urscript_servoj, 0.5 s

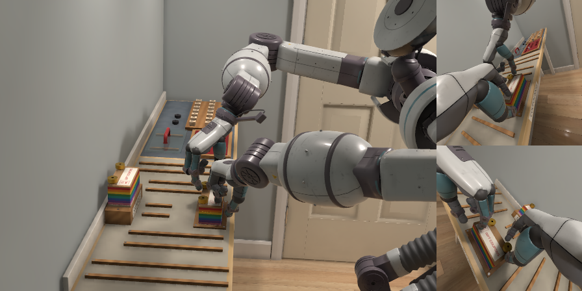R joints 132 25 -96 111 62 -63 62, 697 140 76, -1 3 -100, 84 55 1, 15, tips 13 33 153, 31 81 155, 8 56 98. L joints -16 104 42 122 119 -26 -32, 641 251 68, 13 -25 -96, -55 78 -29, 17, tips 22 -32 153, 23 -84 155, 9 -54 93. Torso joints 282. Base. Camera 617 1488 681, 3 -94 -35, -100 -5 4
servoj([2.3097, 0.4412, -1.6770, 1.9441, 1.0840, -1.0939, 1.0904]) # right
rq_move(223) # right
set_thumb([0.013, 0.033, 0.153]) # right
set_index([0.031, 0.081, 0.155]) # right
set_middle([0.008, 0.056, 0.098]) # right
servoj([-0.2770, 1.8116, 0.7253, 2.1308, 2.0803, -0.4550, -0.5526]) # left
rq_move(219) # left
set_thumb([0.022, -0.032, 0.153]) # left
set_index([0.023, -0.084, 0.155]) # left
set_middle([0.009, -0.054, 0.093]) # left
set_torso([0.282])
set_base([0.000, 0.000, 0.0000])

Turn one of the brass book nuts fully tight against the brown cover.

servoj([2.3092, 0.4403, -1.6768, 1.9423, 1.0840, -1.0942, 1.0917]) # right
rq_move(255) # right
set_thumb([0.012, 0.053, 0.152]) # right
set_index([0.034, 0.062, 0.151]) # right
servoj([-0.2775, 1.8193, 0.7185, 2.1284, 2.0707, -0.4552, -0.5431]) # left
rq_move(220) # left
set_thumb([0.022, -0.031, 0.153]) # left
set_index([0.022, -0.083, 0.155]) # left
set_middle([0.009, -0.054, 0.092]) # left
set_base([0.000, 0.000, -0.0003])
